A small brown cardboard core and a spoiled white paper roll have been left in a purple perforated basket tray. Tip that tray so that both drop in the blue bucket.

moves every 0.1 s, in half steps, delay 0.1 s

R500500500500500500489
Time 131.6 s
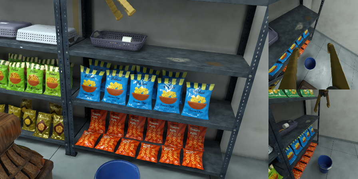C525 R494541554563577505540473413140

R497506512504502502500
R493516533510506507479
R489526554518508514500
R485536572523510517469
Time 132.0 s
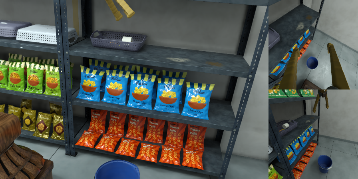C525 R493543559561579507538479410137

R482542582526514521500
R481544587529514521472
R481542590530514522500
R479544591530514522479
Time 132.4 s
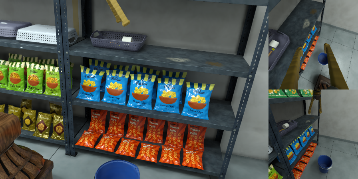C525 R489552576550585517530501405104

R481544593530514522500
R481542593530514522486
R480542596530516522500
R480540596530516522483
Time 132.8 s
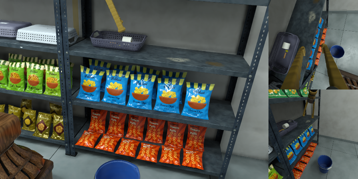C525 R485561596539587529516525404079

R479542594530516522500
R479542594530516522484
R479544594530516522500
R478540593529518521500
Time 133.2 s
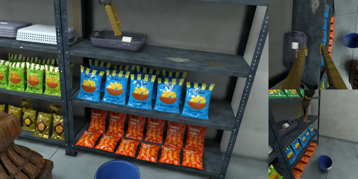C525 R481570617530586542498545411058

R479538591527518522500
R480534589526518521500
R483526576523514517500
R485516559518512514500
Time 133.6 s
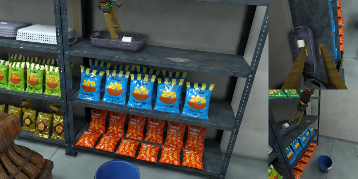C525 R476578636524581554479558422055

R492510539512508509500
R496502518
hold
R499500498
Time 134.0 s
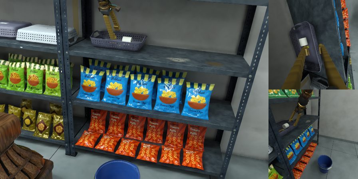C525 R475580643523578558472562427055

R500500497501500502495
R501510504
R504528515500500500489
R507548525
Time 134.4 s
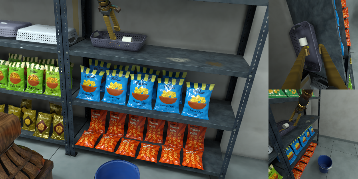C525 R475581643522578558471562427055

R509558531500500500484
R509560531
R506558531500500500489
R506550528
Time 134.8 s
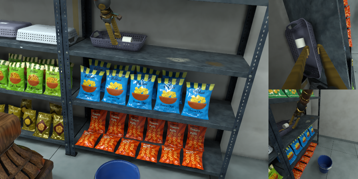C525 R477594650522578558472562427038

R504538522502500499495
R500524500497498500500
R494510472490496503495
R489502450485492507500
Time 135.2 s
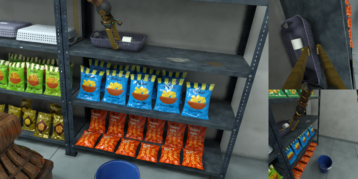C525 R477602652521580557472561425029

R485504438480490507494
R483506432478490507500
R484506429478490507494
R486504435479490506500
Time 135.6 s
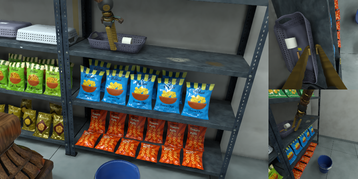C525 R474602639514588546475548416020

R488502449484492505500
R491500469490494503500
R497500487
R499500498497500500500
